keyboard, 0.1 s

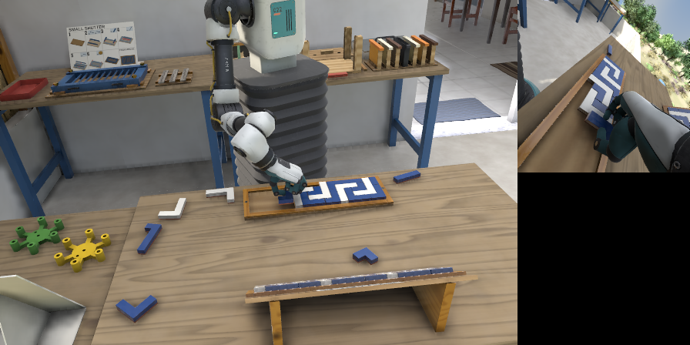R 37 677 970, 0 100 0, 100 0 6, 8, tips 18 30 107, 18 62 108, 7 44 63, -10 43 56, -22 42 51. Base. Camera 1536, -4 52 85, 100 8 0

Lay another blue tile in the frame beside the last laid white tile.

> w1 q1 j2 x8
